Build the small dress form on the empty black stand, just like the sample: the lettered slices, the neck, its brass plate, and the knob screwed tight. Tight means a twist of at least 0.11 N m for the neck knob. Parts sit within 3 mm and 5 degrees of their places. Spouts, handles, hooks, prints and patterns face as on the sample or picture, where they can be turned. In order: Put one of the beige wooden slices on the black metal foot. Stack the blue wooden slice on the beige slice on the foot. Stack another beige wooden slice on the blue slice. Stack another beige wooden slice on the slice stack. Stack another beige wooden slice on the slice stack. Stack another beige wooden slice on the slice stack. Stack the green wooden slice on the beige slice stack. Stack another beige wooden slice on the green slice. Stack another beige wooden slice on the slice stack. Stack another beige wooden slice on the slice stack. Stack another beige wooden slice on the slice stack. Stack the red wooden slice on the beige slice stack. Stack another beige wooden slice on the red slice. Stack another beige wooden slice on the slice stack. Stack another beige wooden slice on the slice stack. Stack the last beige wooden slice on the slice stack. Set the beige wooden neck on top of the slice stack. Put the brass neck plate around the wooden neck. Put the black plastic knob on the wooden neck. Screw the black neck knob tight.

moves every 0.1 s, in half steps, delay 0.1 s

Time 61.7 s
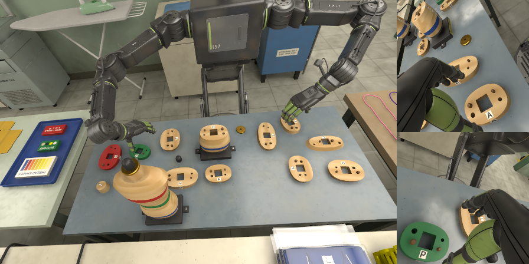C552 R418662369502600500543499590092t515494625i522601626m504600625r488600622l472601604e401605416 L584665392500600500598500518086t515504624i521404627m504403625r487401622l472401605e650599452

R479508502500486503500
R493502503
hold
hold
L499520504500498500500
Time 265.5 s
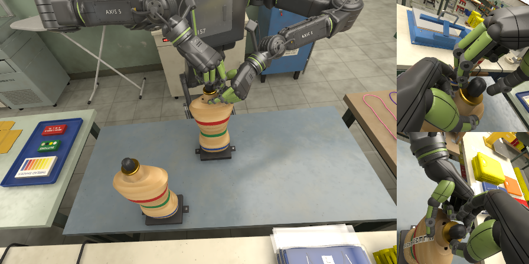C552 R497592366500600500588500452033t515523624i524571625m506571625r490540566l478539560e401545392 L498604366411545506506500600037t515489624i515418626m506457574r490460566l479461560e609582425

R505498503502450501500
R502498504502428501500e511554471 L502498501
R504498505502412501500e526564459
R504500505503400500500
R503498507501396498500
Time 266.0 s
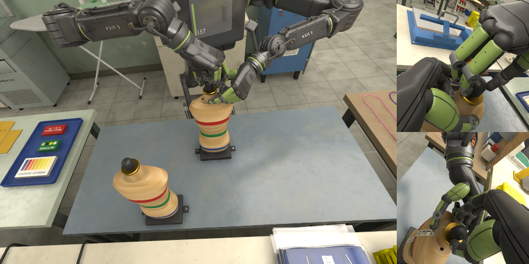C552 R497592366499600500600501510033t515523624i524571625m506571625r490540566l478539560e406557384 L498604365411545506506500600037t515489624i515418626m506457574r490460566l479461560e609582425

R503498507500410497500
R504498505500432500500
R502498504500460500500t499500500
hold
hold
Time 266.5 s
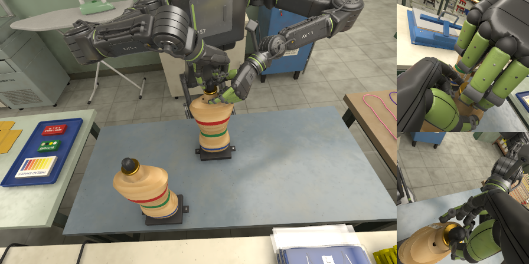C552 R498592367500600500575499566034t516522624i524571625m506571625r490540566l478539560e417561378 L499604365411545506506500600037t515489624i515418626m506457574r490460566l479461560e609582425

R501498498499506502500t499500500i500497500m500497500
R501498496499512502500i500489500m500489500e499492502
R500500497500526500500i500489500m500489500
R500502500498546499500t500504500i499500500m500501500
R498502503497570500500t501511498i499500499m500501499r500500499l501500499e449486528
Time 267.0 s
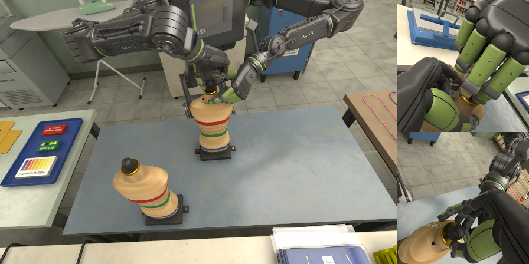C552 R498592366500600500584500554024t515522624i524561625m506561625r490540566l478539560e412560380 L499604365411545506506500600037t515489624i515418626m506457574r490460566l479461560e609582425

R496498502497590500500t501516497i499497498m500498498r500500497l501500497
R495496504498596499500t502516496i499494498m499494498
R499494504498596499500t502513497r500500497l501500497e462458537
R499494504498592499500i499493498r500500497
R499494504498588499500i499492498l500500498e497450522
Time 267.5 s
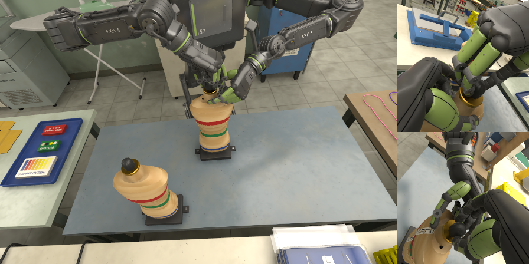C552 R497593366500600500597501474018t514530623i523564625m506561624r490540562l479540556e401551390 L498604365411545506507500600037t515489624i515418626m506457574r490460566l479461560e609582425

R500494503498588499500t503512497m500496499r500500497l500500498
R500494503497590500500i499491498l500500498
R500494503497594500500r500501497l500501498
R502494504497598500500e572436492
R502494504499600502500
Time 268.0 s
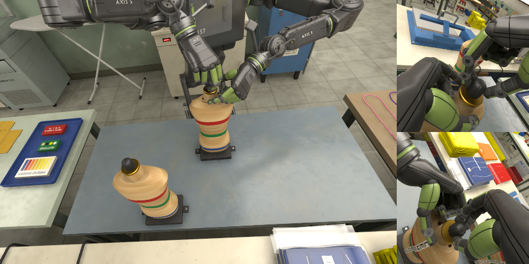C552 R496593366501600501545500411018t514530624i524564625m506561624r491541558l479540553e410537390 L498604365411545506507500600037t515489624i515418626m506457574r490460566l479461560e609582425

R502494504499600502500r499501499l500501498e599442491
R502494504499600502500e604446497
R500494503499600502500e607452504
R502496501499592502500t504512497i498491497r500501499
R503496502498572503500
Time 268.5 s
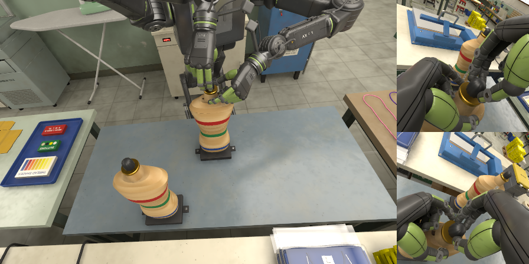C552 R496593366501600500455501411018t514530624i524564625m506561624r490542557l478541551e436525390 L499604365411545506506500600037t515489624i515418626m506457574r490460566l479461560e609582425

R500496503499546502500
R499496502500522500500
hold
L498498503
hold
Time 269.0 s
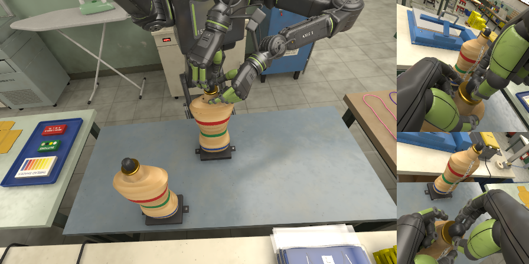C552 R496593366501600500431500428018t514530624i523564625m506561624r490542556l478541551e441524389 L499604365411545506507500600037t515489624i515418626m506457574r490460566l479461560e609582425

R500496503
hold
R500494503
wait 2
R499494502500494500500t502510498i499492498m500498499r500501500
R499492502500486500500t501504499i500497499m500499499
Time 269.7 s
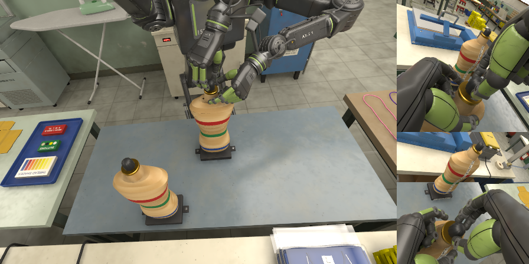C552 R496593366500600500432500427018t515530624i523564625m506561624r490542556l478541551e441524389 L499604365411545506506500600037t515489624i515418626m506457574r490460566l479461560e609582425

R498492503500470500500t500499500i500501500m500501500r500499500e477496506
R498492503500450500500t499497500i500503500m500503500r500499500
R498494503500422500500t499495500i500504500m500505500
R498498503500398500500t500494500i500505500m500509501r500498502l501498502
R496500502500388500500t500496500i500503500m500507501r500499506l500498505e389548505
